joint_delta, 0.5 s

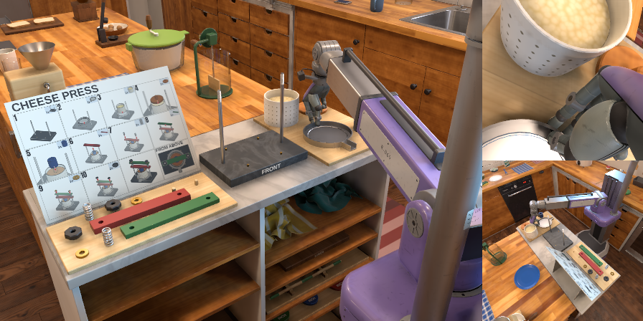R joints 16 99 191 2 -88 -7, 704 -174 27, -42 6 -91, 89 -14 -42, 0, tips 15 39 122, 23 53 120, 2 51 121, -8 29 71, -16 30 62. Torso joints 562. Camera -383 698 698, 76 -42 -50, -50 -87 -3

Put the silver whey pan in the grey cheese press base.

R498515518495448501500t504527486i497489495m503491496r500499493l500501496
